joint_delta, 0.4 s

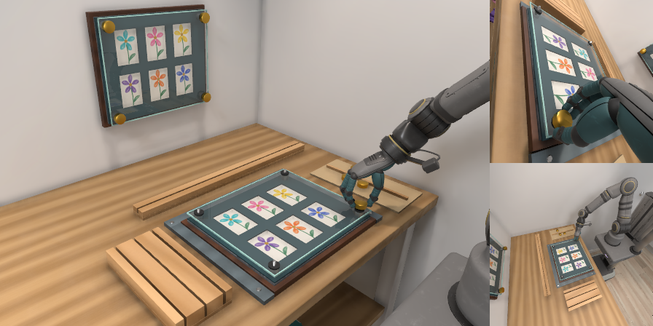R joints 98 19 65 131 33 38 -106, 367 -98 55, 1 0 -100, 72 70 1, 22, tips 13 20 105, 20 56 105, 5 54 104. Torso joints 532. Base. Camera 12 585 511, 64 -62 -45, -68 -73 2

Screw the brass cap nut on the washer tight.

R292685413280180798353503t499501499i501502500m500503500 B500500500
